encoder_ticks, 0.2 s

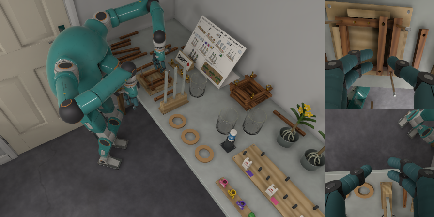R joints 100 83 -70 127 109 -91 -68, 351 -234 205, -1 -1 -100, -70 71 0, 25, tips 0 -22 146, 12 21 147, -12 20 146. L joints 95 62 -76 117 -84 84 29, 404 151 119, 0 0 -100, 71 -70 0, 23, tips 0 21 145, 12 -18 146, -12 -18 146. Torso joints 475. Base. Camera 667 -999 1178, -13 62 -78, 98 21 1
3182,2991,1249,3491,3288,1015,1278,25,0,-22,146,12,21,147,-12,20,146,3124,2759,1179,3374,1088,3005,2383,23,0,21,145,12,-18,146,-12,-18,146,475,0,0,2048

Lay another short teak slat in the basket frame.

3182,2989,1249,3491,3288,1015,1279,25,0,-21,146,12,21,147,-12,21,146,3151,2798,1203,3379,1138,3040,2422,22,0,21,145,12,-19,147,-12,-19,147,475,0,0,2048
